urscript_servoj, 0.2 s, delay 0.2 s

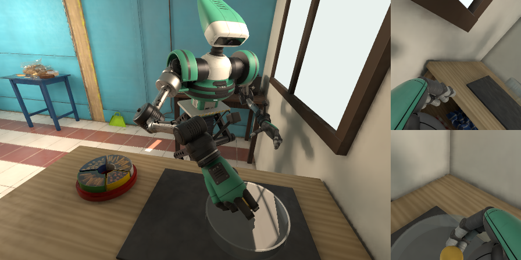R joints 51 45 -19 78 61 -62 32, 672 -335 123, 16 52 -84, 96 -29 0, 25, tips 15 24 124, 24 62 125, 7 64 125, -10 42 56, -22 42 51. L joints -21 34 -12 133 45 -15 56, 401 66 60, 26 -93 -26, -96 -26 0, 96, tips 15 12 123, 21 -106 124, 4 -106 125, -13 -107 122, -28 -104 102. Torso joints 201. Base. Camera 866 -607 467, -76 47 -44, 51 86 3
servoj([0.8817, 0.7915, -0.3270, 1.3689, 1.0722, -1.0852, 0.5573]) # right
rq_move(190) # right
set_thumb([0.015, 0.024, 0.124]) # right
set_index([0.024, 0.062, 0.125]) # right
set_middle([0.007, 0.064, 0.125]) # right
set_ring([-0.010, 0.042, 0.056]) # right
set_little([-0.022, 0.042, 0.051]) # right
servoj([-0.3617, 0.5999, -0.2052, 2.3187, 0.7924, -0.2667, 0.9843]) # left
rq_move(0) # left
set_thumb([0.015, 0.012, 0.123]) # left
set_index([0.021, -0.106, 0.124]) # left
set_middle([0.004, -0.106, 0.125]) # left
set_ring([-0.013, -0.107, 0.122]) # left
set_little([-0.028, -0.104, 0.102]) # left
set_torso([0.201])
set_base([0.000, 0.000, 0.0000])

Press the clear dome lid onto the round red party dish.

servoj([0.6616, 0.9988, -0.1246, 1.4980, 1.2732, -1.1207, 0.4850]) # right
rq_move(230) # right
set_thumb([0.017, 0.040, 0.120]) # right
set_index([0.022, 0.054, 0.122]) # right
set_middle([0.006, 0.056, 0.122]) # right
set_ring([-0.010, 0.041, 0.057]) # right
set_little([-0.021, 0.042, 0.051]) # right
set_base([0.000, 0.000, 0.0001])
